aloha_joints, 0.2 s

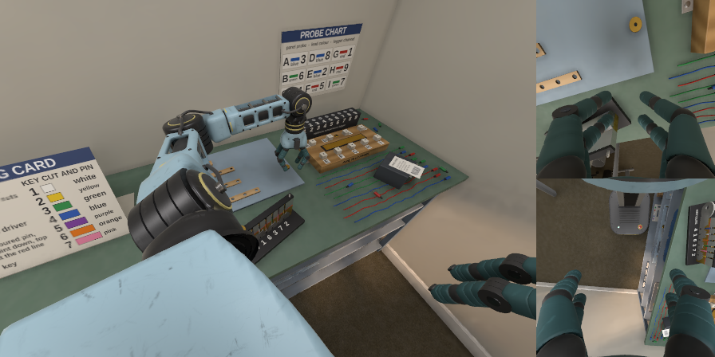R joints 128 29 -81 115 132 -98 2, 282 -43 406, 0 0 -100, 0 100 0, 112, tips 19 -66 131, 19 66 131, -19 66 131, -19 -66 131. L joints 26 75 -22 92 -98 96 -13, 428 467 144, -3 -9 -100, 93 -37 0, 36, tips 18 26 131, 19 -26 131, -19 -26 131, -19 26 131. Torso joints 768. Base. Head 59 47. Camera 94 70 618, 35 58 -73, 86 -51 0
[0.446, 1.313, -0.381, 1.612, -1.710, 1.675, -0.235, 0.32, 0.018, 0.026, 0.131, 0.019, -0.026, 0.131, -0.019, -0.026, 0.131, -0.019, 0.026, 0.131, 2.228, 0.501, -1.422, 2.006, 2.297, -1.715, 0.034, 1.00, 0.019, -0.066, 0.131, 0.019, 0.066, 0.131, -0.019, 0.066, 0.131, -0.019, -0.066, 0.131, 0.768, 0.000, 0.000, 0.000, 1.033, 0.821]

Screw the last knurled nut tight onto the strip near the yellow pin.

[0.520, 1.217, -0.398, 1.452, -1.809, 1.659, 0.149, 0.32, 0.018, 0.026, 0.131, 0.019, -0.026, 0.132, -0.019, -0.026, 0.131, -0.019, 0.026, 0.131, 2.228, 0.501, -1.422, 2.006, 2.297, -1.715, 0.034, 1.00, 0.019, -0.066, 0.131, 0.019, 0.066, 0.131, -0.019, 0.066, 0.131, -0.019, -0.066, 0.131, 0.768, 0.000, 0.000, 0.000, 1.032, 0.821]
